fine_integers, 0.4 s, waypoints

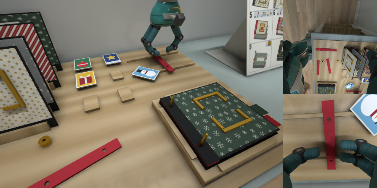R 554 -253 46, 0 0 -100, 0 100 0, 29, tips 0 -24 130, 12 23 131, -12 22 131. L 289 343 354, 1 0 -100, 100 0 1, 126, tips 0 75 145, 12 -74 147, -12 -74 147. Base. Head -22 42. Camera 186 -31 244, 69 -28 -67, -37 -93 0
55353,-25301,4576,6,31383,-53,2947,0,-2411,12950,1151,2259,13083,-1152,2233,13080,28909,34270,35396,22143,22222,113,12610,0,7515,14544,1151,-7405,14655,-1152,-7405,14655,0,0,0,-3838,7342

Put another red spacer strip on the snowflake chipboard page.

55268,-25261,1682,15,31380,-43,2915,0,-2455,12977,1151,2273,13093,-1151,2245,13090,28907,34260,35395,22144,22223,112,12610,0,7515,14544,1152,-7405,14655,-1151,-7405,14655,-14,6,-1,-3825,7327
